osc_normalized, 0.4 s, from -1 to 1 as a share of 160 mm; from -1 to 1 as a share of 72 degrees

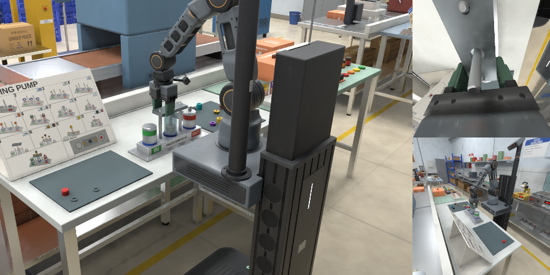R 377 47 145, 0 -1 -100, -100 0 0, 54. Base. Camera -704 1056 730, 59 -69 -43, -75 -66 4

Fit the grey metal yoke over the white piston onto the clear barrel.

[0.000, 0.000, -0.005, 0.000, 0.000, 0.000, -0.46, 0.000, 0.000, 0.000]
